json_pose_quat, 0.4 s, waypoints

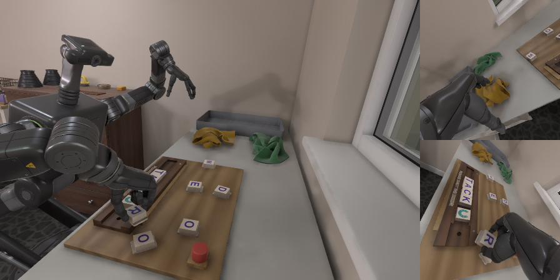R 528 -311 76, 1 0 -100, 48 88 0, 17, tips 16 24 124, 15 69 125, 6 43 65, -10 41 58, -21 39 52. L 427 316 243, 0 0 -100, -100 0 0, 96, tips 15 12 123, 21 -106 124, 4 -106 125, -13 -107 122, -28 -104 102. Base. Camera 757 -692 412, -16 93 -34, 98 19 6
{"right": {"position": [0.528, -0.311, 0.076], "rotation": [0.005, 0.249, 0.969, -0.001], "gripper": 0.017, "thumb": [0.016, 0.024, 0.124], "index": [0.015, 0.069, 0.125], "middle": [0.006, 0.043, 0.065], "ring": [-0.010, 0.041, 0.058], "little": [-0.021, 0.039, 0.052]}, "left": {"position": [0.427, 0.316, 0.243], "rotation": [0.001, 0.708, -0.707, -0.001], "gripper": 0.096, "thumb": [0.015, 0.012, 0.123], "index": [0.021, -0.106, 0.124], "middle": [0.004, -0.106, 0.125], "ring": [-0.013, -0.107, 0.122], "little": [-0.028, -0.104, 0.102]}, "base": [0.000, 0.000, 0.000]}

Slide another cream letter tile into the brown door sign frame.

{"right": {"position": [0.472, -0.287, 0.059], "rotation": [0.001, 0.032, 0.999, -0.001], "gripper": 0.003, "thumb": [0.017, 0.040, 0.120], "index": [0.017, 0.053, 0.121], "middle": [0.006, 0.044, 0.063], "ring": [-0.011, 0.042, 0.056], "little": [-0.021, 0.040, 0.052]}}
